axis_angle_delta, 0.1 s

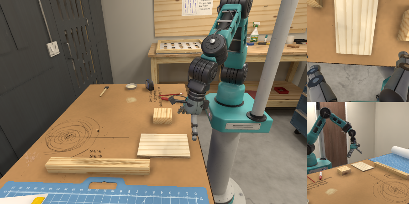R 305 374 93, 17 1 -99, 12 -99 1, 106, tips 0 -86 106, 19 85 109, 0 85 109, -19 85 109. Camera 390 940 506, 7 -88 -48, -100 -6 -3

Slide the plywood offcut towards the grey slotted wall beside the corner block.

position: 1.3 0.9 -3.6; rotation: -0.28 0.34 -0.90 4.6; thumb: 0.0 -0.1 0.0; index: 0.0 0.2 -0.1; middle: 0.0 0.2 -0.1; ring: 0.0 0.2 -0.1
